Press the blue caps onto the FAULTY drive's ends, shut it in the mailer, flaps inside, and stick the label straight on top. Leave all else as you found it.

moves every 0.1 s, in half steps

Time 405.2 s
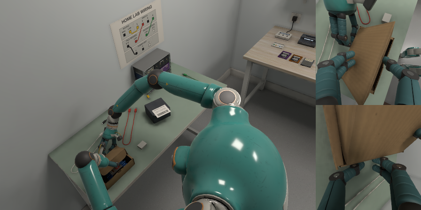C544 R408758429469580448449440438017t500483645i512516647m488516647e486666462 L420740405513585551593509463063t500541646i512461646m488461647e449716315

L500510500502500502500t500497500
hold
L498504502m500501500
Lt500497500
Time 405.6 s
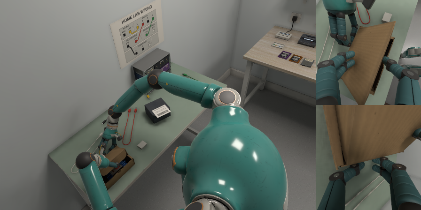C544 R408758429469580448449440438017t500483645i512516647m488516647e486666462 L420741405512585552592509463063t500541646i512461646m488460646e449717314

L496504504
Ri500500499 L491510507496502498500t500496500
L491514507498504500500
L498518500507502509500
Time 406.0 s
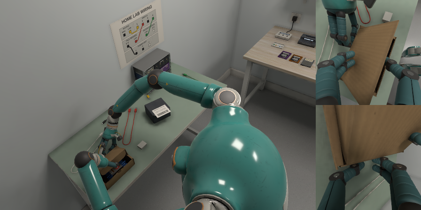C544 R408758429469580448449440438017t500483645i512516646m488516647e486666462 L419742406513585551592510461063t500541646i512461646m488460646e449716316

L507522493514500516500m500502501
L511524487516500520500
L513522489512500515500t500496500
L509516493502500502500t500496499m500505500
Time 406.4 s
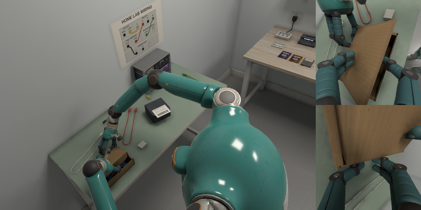C544 R408758429469580448449440438017t500483645i512516646m488516647e486666462 L421745404503580560589525463064t500540646i512461646m488456647e453724308

L504512496491500489500m500502500
Ri500500501 L502512498486498482500t500495499i500504500m500506499
L500514498486498482500t500494500
Li500504500
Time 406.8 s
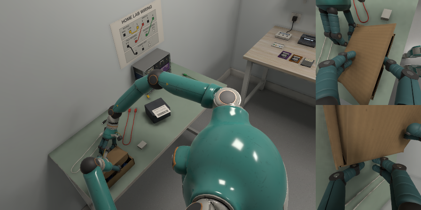C544 R408758429469580448449440438017t500483645i512516647m488516647e486666462 L422745404510583554591515461064t500540646i512464646m488453646e452721310

L498516498
hold
L498516498495498493500
L498514498t500495499
